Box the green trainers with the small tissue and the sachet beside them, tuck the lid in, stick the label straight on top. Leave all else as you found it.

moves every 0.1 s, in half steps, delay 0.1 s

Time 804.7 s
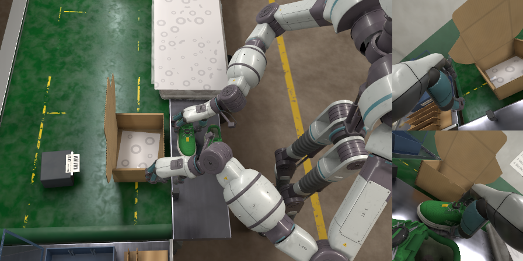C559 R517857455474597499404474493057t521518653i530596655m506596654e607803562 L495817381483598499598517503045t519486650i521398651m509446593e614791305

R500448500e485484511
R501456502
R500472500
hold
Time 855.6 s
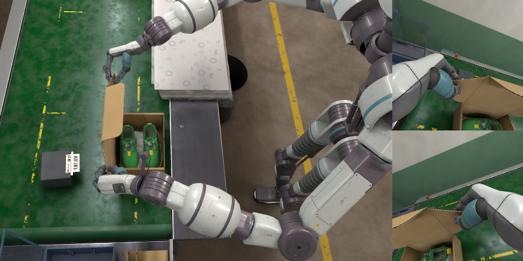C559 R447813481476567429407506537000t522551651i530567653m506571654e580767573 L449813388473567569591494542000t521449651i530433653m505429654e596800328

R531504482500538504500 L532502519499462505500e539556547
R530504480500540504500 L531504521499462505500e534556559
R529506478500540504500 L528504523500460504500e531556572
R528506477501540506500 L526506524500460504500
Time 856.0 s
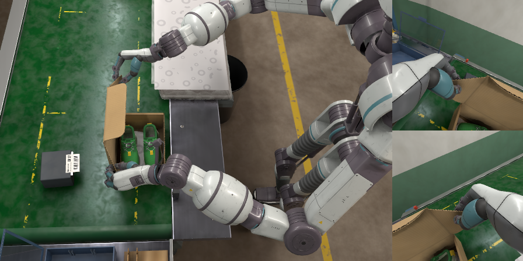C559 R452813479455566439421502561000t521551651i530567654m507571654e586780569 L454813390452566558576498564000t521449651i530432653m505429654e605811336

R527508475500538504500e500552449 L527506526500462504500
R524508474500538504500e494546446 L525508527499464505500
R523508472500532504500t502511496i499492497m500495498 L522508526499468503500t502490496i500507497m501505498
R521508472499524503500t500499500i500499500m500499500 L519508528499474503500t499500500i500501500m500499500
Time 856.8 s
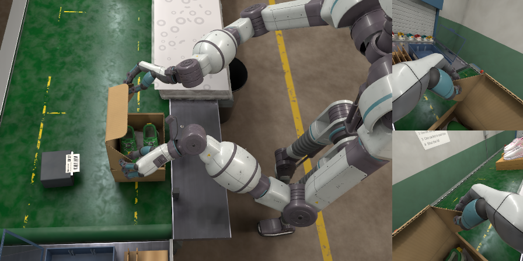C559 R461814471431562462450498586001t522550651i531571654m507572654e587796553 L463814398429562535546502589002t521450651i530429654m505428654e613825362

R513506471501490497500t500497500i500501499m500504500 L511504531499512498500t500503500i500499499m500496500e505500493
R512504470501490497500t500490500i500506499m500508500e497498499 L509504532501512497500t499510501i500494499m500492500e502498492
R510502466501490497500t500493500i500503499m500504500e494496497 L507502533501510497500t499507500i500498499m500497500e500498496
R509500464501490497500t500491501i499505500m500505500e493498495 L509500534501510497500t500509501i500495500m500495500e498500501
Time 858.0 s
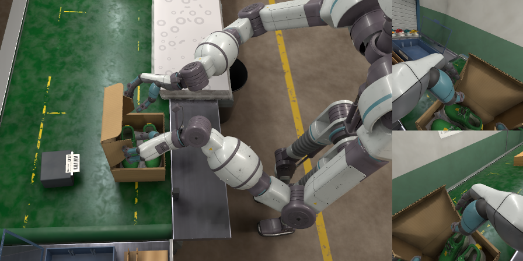C559 R467813457444566449433501574044t521527653i529594654m506591655e585794554 L468813413442566548563499578045t521473653i529406654m506410655e612824359

R488476574498474497500t500498500i500499500m500502500 L492474423501526497500t500502500i501500500m500498500
R474474575498466497500t500493500i500505500m500506500 L478474423501534497500t500507500i501495500m500493500e486444388
R466474573497462499500t500497500i500501500m500503500 L467474427502538499500t500504500i500499500m500497500e478434388
R462476566497460502500t500496500i500501500m500503500 L464474435504540502500t500504500i500499500m500497500
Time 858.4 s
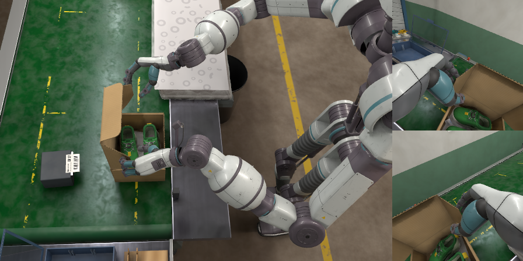C559 R466809471456567440421504562051t521523653i529596654m506594655e590782570 L468809399453567558576497565052t521477653i530404654m506407655e611816340

R464484553496460505500t500499500i500499500m500501500 L466482446505540504500t500501500i500501500
R464490542495462507500m500500499 L466490457506538506500i500501500
R465498527493466508500m500499500 L467498471508534509500
R468506516493470508500 L469506483509530511500
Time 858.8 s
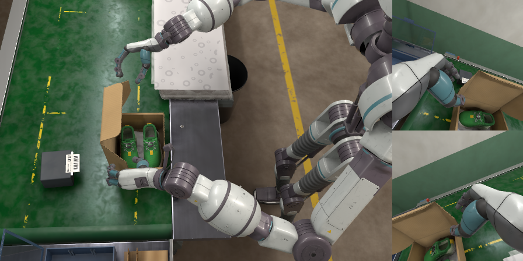C559 R460805481473565429407502537056t521520653i529597655m506597655e590768580 L462805388470565570591497542056t521480653i530403654m506404655e606803322

R472508507493472511500 L472510491507528512500
R474508503494476510500 L475510496506524510500
R476508502496480509500e477484488 L478510499505520509500
R478510501495482507500e485516479 L481510499505518509500
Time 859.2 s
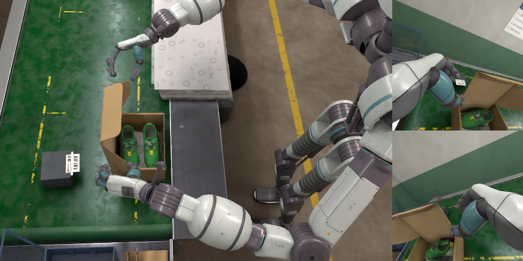C559 R454807483484560421402497518056t521520653i529597655m506596655e585759581 L456806386480560578597503522056t521480653i530404654m506404655e602798319

R479512500495482507500e493552467 L480512498505520509500
R476512498494478510500e496582449 L477512500505522509500
R473514497493474511500e491598429 L471512503506526510500
R469516499493470511500e478588415 L468516500507530512500
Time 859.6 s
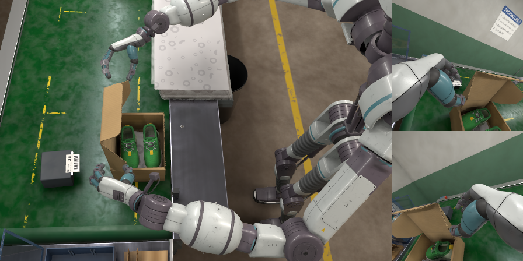C559 R450808483492557418400492504056t521520653i529597655m506596655e583768574 L453808386489556582599508508056t521480653i530404654m506404655e596796323

R465518500492468514500e460562408 L465516500508532514500
R468516498492470514500 L468514500507530512500
R476512495494476510500 L475510501505524509500
R487506498497486506500 L488506503501514506500
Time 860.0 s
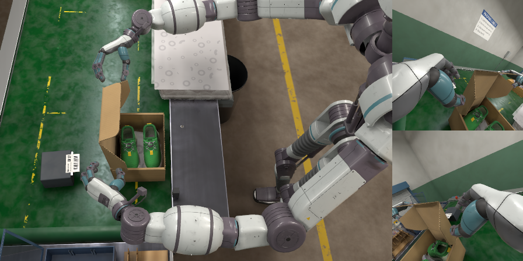C559 R444811482506551414403482483056t521520653i529597655m506596655e576782557 L447811386502551586598517487056t521480653i530404654m506404655e583794334

L497502502
hold
L502498499500500500500
hold
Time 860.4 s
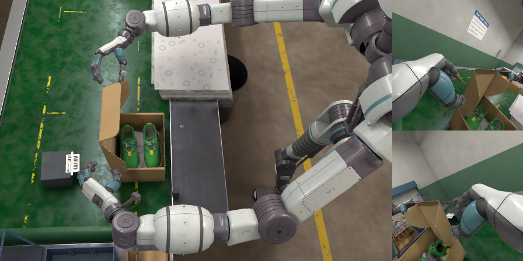C559 R443812482510550414405479477056t521520653i529597655m506596655e572782551 L445812387506550586596520481056t521480653i530404654m506404655e578791338

hold
hold
hold
R500498500
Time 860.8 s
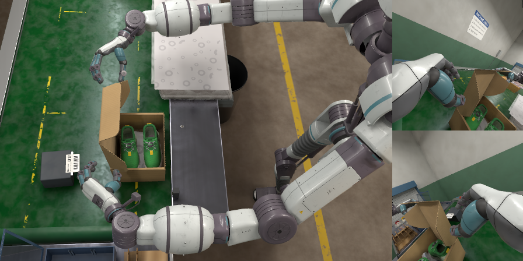C559 R443812482510550414405479477056t521520653i529597655m506596655e572782551 L445812387507550586596520481056t521480653i530404654m506404655e578791338

hold
hold
hold
hold
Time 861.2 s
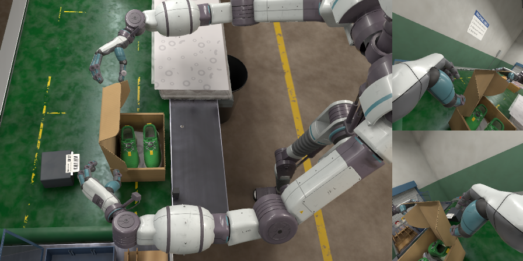C559 R443812482510550414405479477056t521520653i529597655m506596655e572782551 L445812387506550586596520481056t521480653i530404654m506404655e578791338

hold
R501500486 L501500513
R501502469500498500500 L502500527500498500500
R500504449 L503502545
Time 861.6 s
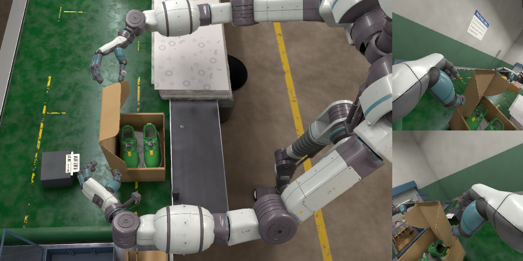C559 R443812481510550414405479477056t521520653i529597655m506596655e572782551 L445812387506550586596520481056t521480653i530404654m506404655e578791338

R501504439500498500500 L506504554500498500500
R512502437 L514504556501498502500
R524502449499498503500 L524502549500498504500
R534500464499500505500e523514516 L534500538
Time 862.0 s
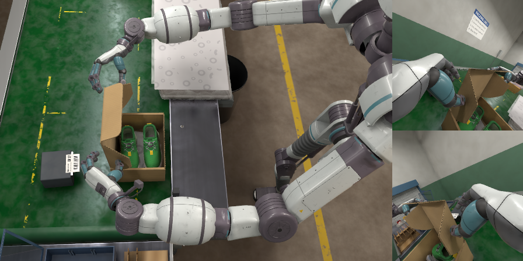C559 R443813470511550414405480476056t521520653i529597655m506596655e571784547 L446813397505550586596520483056t521480653i530404654m506404655e581795341

R540498474499500505500t501499500e530514527 L539498531500500504500t501500500
R545500485500500507500 L543502521500500507500
R549510488500500507500 L546510515501500509500
R546514496499500510500 L546512508502500511500e550530482
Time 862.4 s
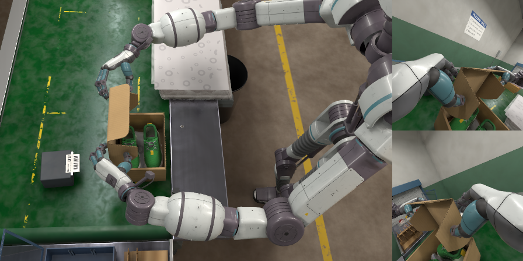C559 R453813464509551414406475475056t521520653i529597655m506596655e579788553 L455813404502551586595525483056t521480653i530404654m506404655e591803338

R546514499498500513500 L546514503501500513500e550528487
R545520502497500515500t501500500 L546520503500500516500t502501500
R545526502498500517500 L546528503501502518500
R542530501498498520500 L543532503499502519500
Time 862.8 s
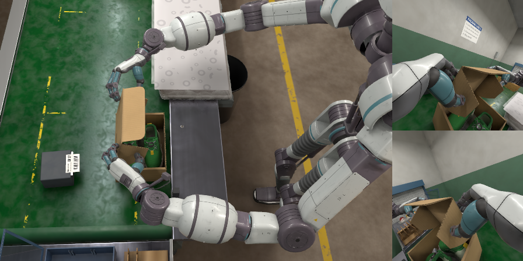C559 R461816464504551414409467476057t521519653i529597655m506596655e587793556 L463815405497551586593533483057t521480653i530403654m506404655e599808336

R539532500498498520500 L540534502499500519500
R537536499498500520500t501501500i501498500 L536536502499500519500i499502501
R535536500499500519500 L534536503500500521500t500499501
R528532500498500517500e533534485 L527530503500502516500t500499500i499503500
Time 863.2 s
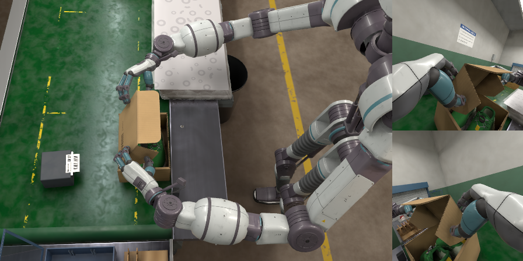C559 R469822464497551414414454476057t521519653i530597655m506596655e597802555 L471822405490551586587546483058t522481653i530402655m506404655e609815339

R518522499498500513500e522522487 L518522503502502511500i500503500
R508514498e511512491 L507512500t500498500
Ri499498500m500500499e503506494 L503506501501500502500i500502500
Li500502499
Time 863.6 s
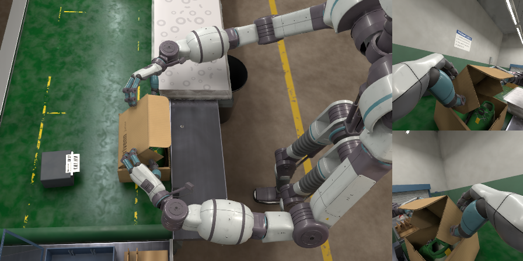C559 R473826464492550413419446476056t522519653i531596655m506596655e602808552 L475826405486549586583553482057t521481653i529404655m506403655e614819343

hold
R500500500t500501500
hold
hold
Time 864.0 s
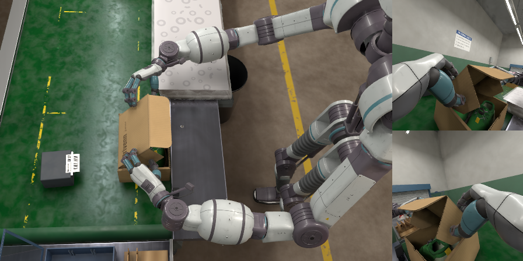C559 R473827464493550413419446476056t522519653i530596655m506596654e602808552 L475826406486549586583553482057t521480654i530404654m506403655e614819343

hold
Lt500499499
Li501502500
Ri500499500
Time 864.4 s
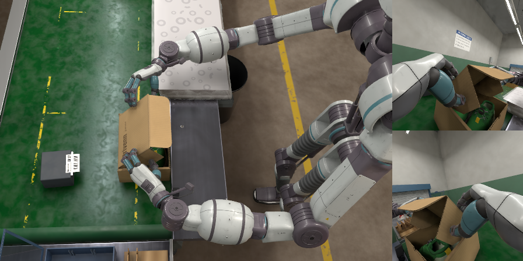C559 R473827464493550413419446476056t521519653i530596655m506596654e602808552 L475826406486549586583553482057t521480653i530404654m506403655e614819343

R499498503t500502500
R499490514
R498480532t500501500 L500500500
R498468548503500498500i500500499m500500501 Li499502500
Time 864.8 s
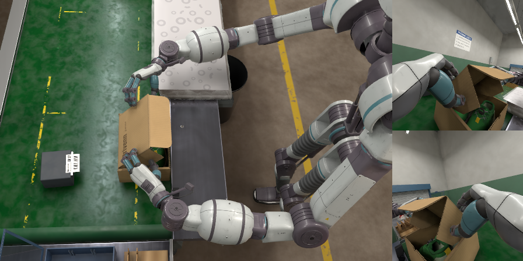C559 R473826465493550413419447476055t521520653i530596655m506596654e603807553 L475826405486549586583553483057t521480653i531404655m506403655e614819343

R501458553507502496500t500498500i500503500m500502501
R504446542517506493500i500503500 Li499503500
R509444523524510490500t500497500e492406597 Lt501499501
R512438512530512487500t500496500i500503500m500502500
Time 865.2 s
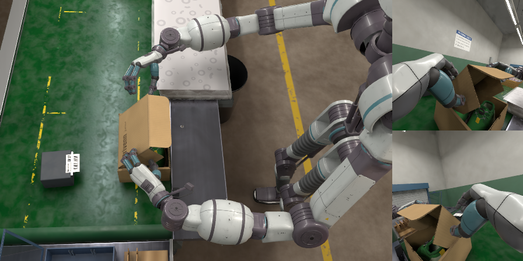C559 R473818474493555417417451475058t521519653i530597654m506598655e603800563 L475826406486549586583553482056t521480653i530404655m506403655e614819343

R513440506531512486500t500498500i500501500
R513440506531512486500t500496500i500504500m500504500
R514442504531512486500t500499500i500501500m500501500
R516446495530512485500t500496500i500504500m500504500
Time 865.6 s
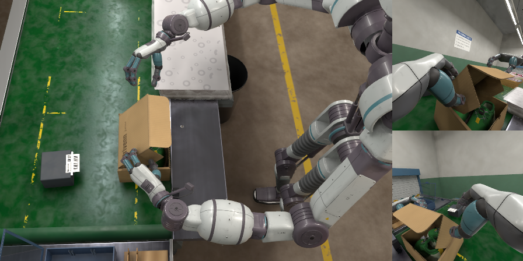C559 R475807477492572431411464473063t521516653i530600654m506600655e598773583 L475826405486549586583553483056t521479654i530404655m506403655e614819343

R517448485533512485500t501499500i500501500m500501500 Lt501500500
R516456472535512484500t501496500i500503500m500503500 L500502500
R514462457535514484500i500502500 Lt500501500
R518476439535514484500t500498500 Li500502499
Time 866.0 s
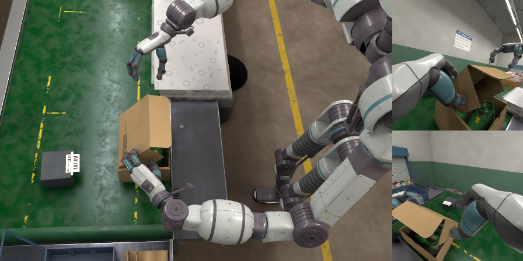C559 R479797475495587450405480475068t521514653i530602654m506603655e591759586 L475826406486549586583554482056t521480654i530404655m506403655e614819343

R519484426535514484500
R520492414535512484500 Lt500501499
R520500407535512484500
R515514403533512485500
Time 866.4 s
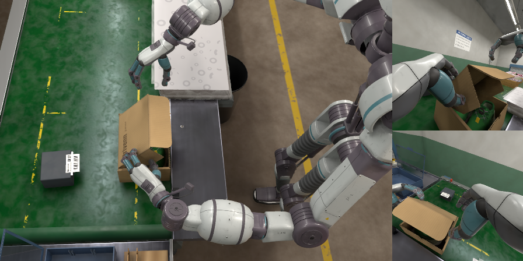C559 R483794463501596472402496482072t521512653i530604654m506604655e577758575 L475826406486549586583553482057t521480653i530404654m506403655e614819343

R513530402531510486500e413500391
R507550405528508488500e424504389 Lt501499500i500502500
R502560413523508489500
R499562436517506493500 Lt501499501
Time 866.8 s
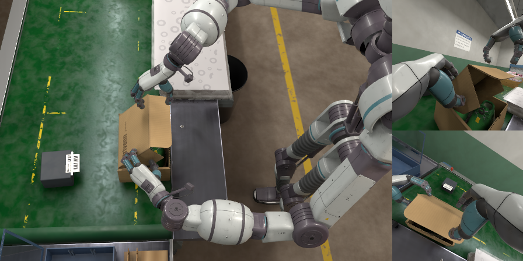C559 R486801442509599495401509491072t522512653i530604654m506604655e557759548 L475827405486549586583553482057t521481653i530404654m506403655e614819343

R500558461511502496500t500501500i500499500m500499500
R502554483505500501500 L501496490i500502501
R504548495502500511500t500502500i500498500 L503494477
R507540500499500522500t500501500i500499500 L504492456i500499500
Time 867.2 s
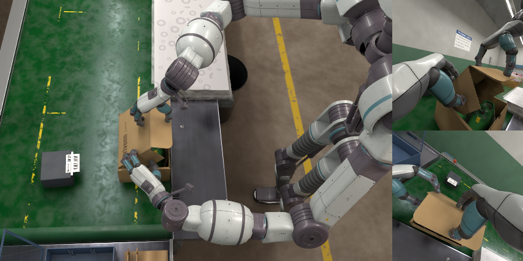C559 R485811435512599501401512494072t521512653i530604654m506604655e555763541 L475826405486549586583553482057t522481654i530405654m506403655e614819342

R510534501498500532500t500507500i500496500m500498500e527526526 L505490441497500499500
R512532500497500539500e531528528 L505486437491498501500
R512530500498500540500t500507500m500498499 L510482446484498500500i500499500
R514534501497500539500t500506500i500496500m500497500 L514484460475496501500t499500500
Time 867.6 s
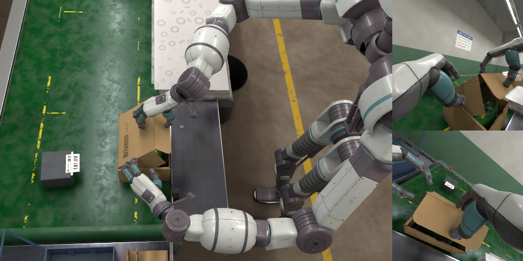C559 R486818435491600500401491494066t521515653i530601654m506603655e560768545 L476824394486552584583553481056t522480654i530405654m506403655e616817337

R514534501497500539500i500496500m500497500 L516482472468494500500
R514536501498498540500t500504500i500496500m500497500 L516480479463494501500e517458423
R515540503497498539500t501504500i500496500m500497500 L517480481462494502500
R517542502498500536500t501504500i500496500m500497500e536544509 L518482483462494502500
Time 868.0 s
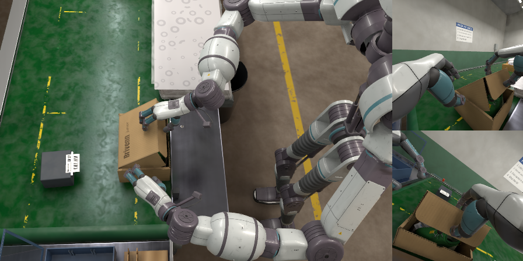C559 R488824435461592498408461494057t521520653i530597654m506599654e569779549 L480821386482571568584547472056t521480654i530404655m506403655e620808319

R517542502499500531500t500504500m500497500 L518482483462494502500
R517540502499500522500t500505500i500497500m500497500 L518482483461494500500
R517540502498500513500t500504500 L518484483461494500500
R517528502501500497500t500501500i500499500m500499500 L518482483462494502500
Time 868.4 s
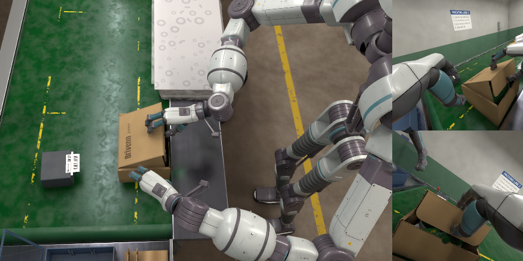C559 R491830435446584497416445495053t521521653i530595655m506596654e573785549 L483819382480585548585540465056t521480654i530404655m506403655e621801310

R515518503502500480500m500500499e495490503 L518484483462494502500
R514506501502500468500t500499500i500499500m500501500e484476505 L516484484463496501500
R516506500502500464500t500501500m500499500e483476503 L515488486465496500500
R518514499502500464500t500499500i500499500m500499500e486482499 L511494491477496500500
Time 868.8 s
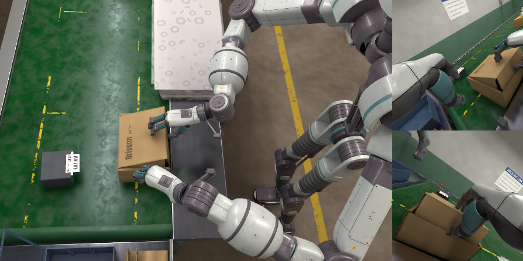C559 R494834436454589498412454495055t521521653i530596655m506597654e573784550 L487815377477595523586531459056t521480654i530404655m506403655e621795305

R514522501501500467500t500499500m500499500e487488498 L505494497488498500500
R510526501499500475500t500495500i500504500m500503500e492494498
R507528500500500484500t500492500i500508500m500508500 L500500500
R503526501500500488500t500490500i500510500m500511499
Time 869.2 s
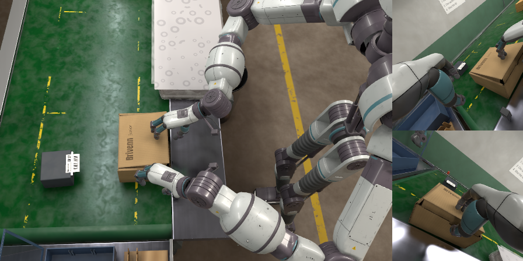C559 R498839436474597499403474494057t521520654i530596655m506599655e571782549 L488815376477597511586526457056t521480654i530404655m506403655e620794304

R501528502501500490500t500492500m500510500
R500524500500500493500m500507500
R500518500501500495500m500503500
R500510500i500501500m501500500
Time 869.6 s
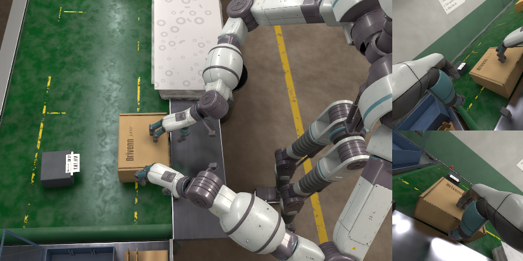C559 R499844436481598499402481494078t521510654i530606655m505610654e571783548 L488814375477597512586526457056t521480654i530404655m506403655e620794304

Rm501498500
R500508500499500498500m500497500
Rm500496500
Rm500495501
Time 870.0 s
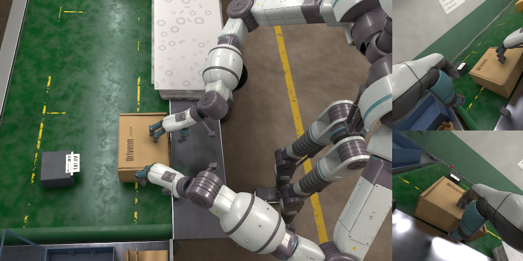C559 R499845436481598499402481494079t521509654i530607655m506611654e571783548 L488815376477597512586526457056t521480654i530404655m506403655e620794304

hold
R500506500m500495501
R500494500m500495500
R501480502t500499500
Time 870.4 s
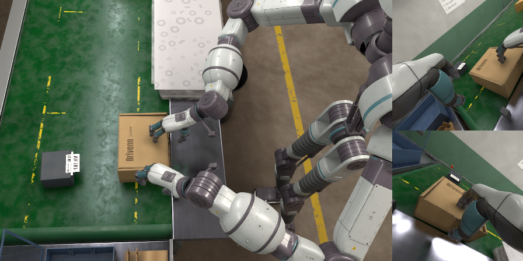C559 R499845436481598499402481494078t521509654i530607655m506609655e571783548 L488815376477597512586526457056t521480654i530404655m506403655e620794304

R499458505e490474511
R496440514t500498500i500502500m500503500e488464519
R493438536t500496500i500505500m500507500
R490450559t500499500i500502500m500504500
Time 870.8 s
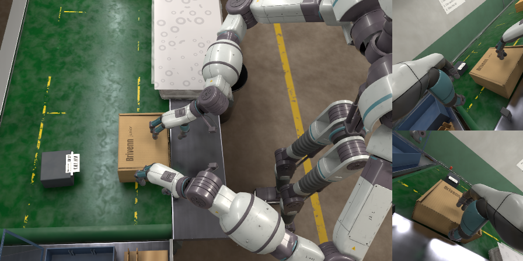C559 R499835438482598499402482494079t521508654i530608655m506607655e570777552 L488814375477597512586526457056t521480654i530404655m506403655e620794304

R484452579t500496500i500503500m500504500
R481456587e524452569
R481460590t500494500i500505500m500506500e527450570
R480458588t500498500i500502500m500502500e529452566
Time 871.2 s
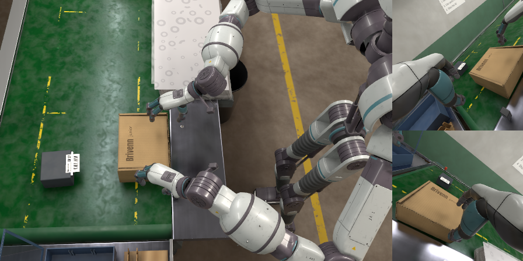C559 R496827452482598499402482494086t521505654i530611655m506611655e573771562 L488814376477597512586526457056t521480654i530404655m506403655e620794304

R485468574t500496500i500504500m500504500
R491476552t500494500i500506500m500506500
R495488526t500490500i500510500m500510500
hold
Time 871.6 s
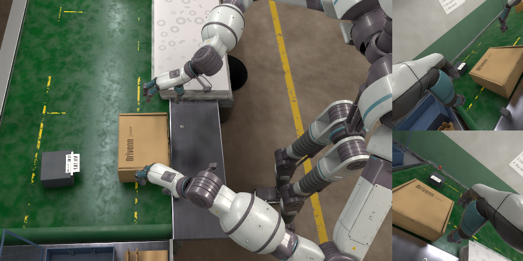C559 R493820467482598499402482494097t521499654i530617655m506617655e579763574 L488814376477597512586526457056t521480654i530404655m506403655e620794304

hold
hold
R500500500
hold
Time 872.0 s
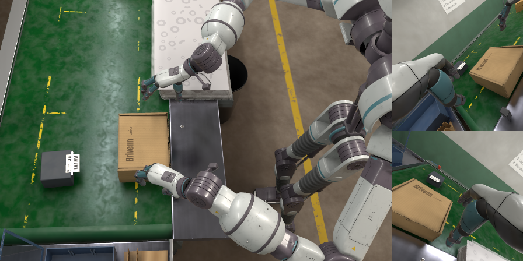C559 R492819468482598499402482494112t521491653i530624655m506624655e579763574 L488815375477597512586526457056t521480654i530404655m506403655e620794304

hold
hold
hold
hold
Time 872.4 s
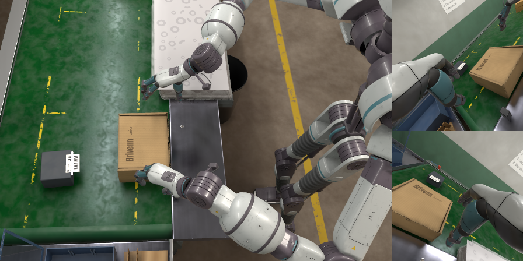C559 R492819468482598499402482494112t521492653i530624655m506624655e579763574 L488814376477597512586526457056t521480654i530404655m506403655e620794304

hold
hold
hold
hold
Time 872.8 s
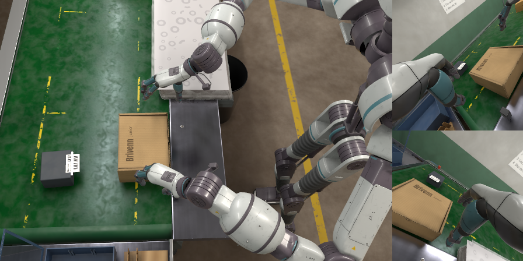C559 R492819468482598499402482494112t521492653i530624655m506624655e579763574 L488815376477597512586526457056t521480654i530404655m506403655e620794304

hold
hold
hold
hold
